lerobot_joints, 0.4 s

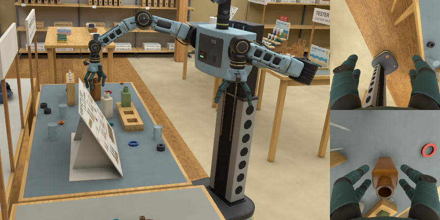R joints -66 147 7 56 -24 57 -37, 551 -464 91, 0 0 -100, -93 -37 0, 66, tips 19 -41 131, 19 41 131, -19 41 131, -19 -41 131. L joints 116 107 -95 131 -83 109 -11, 295 409 250, 0 0 -100, 80 -59 0, 112, tips 19 66 131, 19 -66 131, -19 -66 131, -19 66 131. Torso joints 702. Base. Camera 1271 1475 728, -49 -80 -35, -86 51 5
{"right_j1.pos": -66.4, "right_j2.pos": 146.6, "right_j3.pos": 7.4, "right_j4.pos": 56.2, "right_j5.pos": -23.6, "right_j6.pos": 56.7, "right_j7.pos": -36.9, "right_grip.pos": 59, "right_thumb_x.pos": 18.6, "right_thumb_y.pos": -41.1, "right_thumb_z.pos": 130.7, "right_index_x.pos": 18.6, "right_index_y.pos": 41.0, "right_index_z.pos": 131.2, "right_middle_x.pos": -18.6, "right_middle_y.pos": 40.9, "right_middle_z.pos": 131.2, "right_ring_x.pos": -18.6, "right_ring_y.pos": -40.8, "right_ring_z.pos": 131.0, "left_j1.pos": 115.6, "left_j2.pos": 107.1, "left_j3.pos": -94.8, "left_j4.pos": 131.1, "left_j5.pos": -82.8, "left_j6.pos": 109.5, "left_j7.pos": -11.0, "left_grip.pos": 100, "left_thumb_x.pos": 18.6, "left_thumb_y.pos": 66.1, "left_thumb_z.pos": 131.0, "left_index_x.pos": 18.6, "left_index_y.pos": -66.1, "left_index_z.pos": 131.1, "left_middle_x.pos": -18.6, "left_middle_y.pos": -66.1, "left_middle_z.pos": 131.1, "left_ring_x.pos": -18.6, "left_ring_y.pos": 66.1, "left_ring_z.pos": 131.0, "t1.pos": 701.8, "forward.pos": 0.0, "left.pos": 0.0, "turn_left.pos": 0.0}

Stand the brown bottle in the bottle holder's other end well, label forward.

{"right_j1.pos": -66.5, "right_j2.pos": 146.5, "right_j3.pos": 7.4, "right_j4.pos": 56.2, "right_j5.pos": -23.8, "right_j6.pos": 56.7, "right_j7.pos": -36.9, "right_grip.pos": 59, "right_thumb_x.pos": 18.6, "right_thumb_y.pos": -41.1, "right_thumb_z.pos": 130.6, "right_index_x.pos": 18.6, "right_index_y.pos": 41.2, "right_index_z.pos": 131.2, "right_middle_x.pos": -18.6, "right_middle_y.pos": 41.3, "right_middle_z.pos": 131.1, "right_ring_x.pos": -18.6, "right_ring_y.pos": -40.9, "right_ring_z.pos": 131.0, "left_j1.pos": 114.4, "left_j2.pos": 107.0, "left_j3.pos": -93.8, "left_j4.pos": 131.1, "left_j5.pos": -82.6, "left_j6.pos": 109.1, "left_j7.pos": -10.9, "left_grip.pos": 100, "left_thumb_x.pos": 18.6, "left_thumb_y.pos": 66.1, "left_thumb_z.pos": 131.0, "left_index_x.pos": 18.6, "left_index_y.pos": -66.1, "left_index_z.pos": 131.1, "left_middle_x.pos": -18.6, "left_middle_y.pos": -66.1, "left_middle_z.pos": 131.1, "left_ring_x.pos": -18.6, "left_ring_y.pos": 66.1, "left_ring_z.pos": 131.0, "t1.pos": 685.2, "forward.pos": 0.0, "left.pos": 0.0, "turn_left.pos": 0.0}
